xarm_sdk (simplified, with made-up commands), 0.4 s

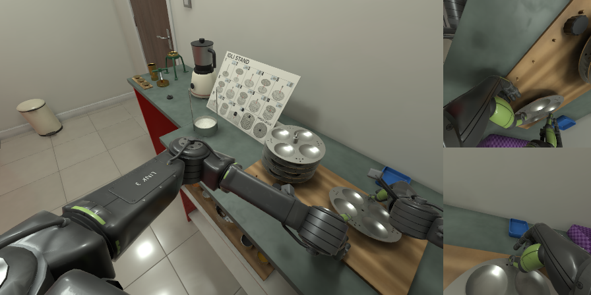R 573 -323 36, 46 12 -88, 68 -68 26, 5, tips 15 32 125, 16 61 125, 7 44 74, -10 40 66, -22 39 60. L 412 -195 65, 69 -67 -27, 23 -15 96, 35, tips 15 -22 124, 21 -72 126, 4 -72 125, -12 -72 122, -27 -75 109. Base. Camera 101 26 545, 68 25 -68, 34 -94 0
right.set_servo_cartesian([573.2, -323.4, 35.7, 163.5, -23.0, 51.5])
right.set_gripper_position(46)
right.move_thumb(15.2, 32.0, 124.7)
right.move_index(15.6, 60.6, 125.5)
right.move_middle(6.5, 43.8, 74.4)
right.move_ring(-9.8, 39.9, 65.9)
right.move_little(-21.6, 39.1, 59.6)
left.set_servo_cartesian([411.7, -195.0, 64.7, 105.4, 2.9, 46.8])
left.set_gripper_position(312)
left.move_thumb(15.0, -21.8, 124.3)
left.move_index(21.3, -72.0, 125.8)
left.move_middle(3.9, -72.2, 125.4)
left.move_ring(-12.1, -72.1, 121.7)
left.move_little(-27.3, -74.6, 109.2)
base.move(0.0, 0.0, 0.0)

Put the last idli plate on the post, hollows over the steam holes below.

right.set_servo_cartesian([572.9, -323.8, 35.1, 163.5, -23.0, 51.5])
right.set_gripper_position(68)
right.move_thumb(14.3, 29.6, 124.7)
right.move_index(15.4, 61.5, 125.6)
right.move_middle(6.5, 43.7, 74.4)
right.move_ring(-9.9, 39.9, 66.0)
right.move_little(-21.4, 39.2, 59.7)
left.set_servo_cartesian([432.2, -214.9, 64.9, 105.7, 3.4, 46.4])
left.set_gripper_position(212)
left.move_thumb(15.0, -27.8, 124.3)
left.move_index(21.3, -66.0, 125.8)
left.move_middle(3.9, -67.2, 125.4)
left.move_ring(-12.1, -67.1, 121.7)
left.move_little(-27.3, -69.6, 109.2)
base.move(-0.1, 0.0, 0.0)
